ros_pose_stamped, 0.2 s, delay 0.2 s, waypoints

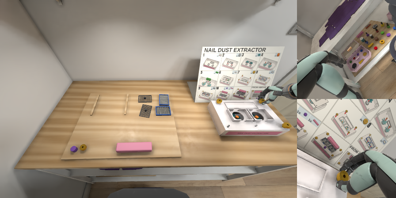R 543 -584 881, -2 1 -100, 95 -30 -2, 17, tips 12 25 104, 21 54 106, 6 55 105. L 70 331 469, 0 0 -100, -100 0 0, 81, tips 13 10 103, 18 -89 104, 3 -89 105. Base. Head 0 38. Camera 172 -1 1313, 66 0 -75, 0 -100 0
right_pose: {position: {x: 0.5429, y: -0.5842, z: 0.8810}, orientation: {x: -0.806, y: -0.592, z: 0.004, w: 0.008}}
right_gripper: {position: 0.0172}
right_thumb: {thumb_x: 0.0115, thumb_y: 0.0246, thumb_z: 0.1040}
right_index: {index_x: 0.0206, index_y: 0.0541, index_z: 0.1060}
right_middle: {middle_x: 0.0056, middle_y: 0.0548, middle_z: 0.1048}
left_pose: {position: {x: 0.0699, y: 0.3311, z: 0.4692}, orientation: {x: 0.707, y: -0.707, z: -0.002, w: 0.000}}
left_gripper: {position: 0.0806}
left_thumb: {thumb_x: 0.0127, thumb_y: 0.0103, thumb_z: 0.1033}
left_index: {index_x: 0.0178, index_y: -0.0890, index_z: 0.1043}
left_middle: {middle_x: 0.0034, middle_y: -0.0895, middle_z: 0.1053}
base: {forward: 0.0000, left: 0.0000, turn_left: 0.000}
head: {pan: 0.000, tilt: 0.662}

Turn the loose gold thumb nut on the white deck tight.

right_pose: {position: {x: 0.5434, y: -0.5837, z: 0.8799}, orientation: {x: -0.976, y: -0.217, z: 0.003, w: 0.006}}
right_gripper: {position: 0.0027}
right_thumb: {thumb_x: 0.0145, thumb_y: 0.0354, thumb_z: 0.1012}
right_index: {index_x: 0.0188, index_y: 0.0451, index_z: 0.1034}
right_middle: {middle_x: 0.0055, middle_y: 0.0503, middle_z: 0.1034}
left_pose: {position: {x: 0.0700, y: 0.3318, z: 0.4688}, orientation: {x: 0.707, y: -0.707, z: 0.000, w: 0.001}}
base: {forward: 0.0000, left: -0.0005, turn_left: -0.001}
head: {pan: -0.012, tilt: 0.660}
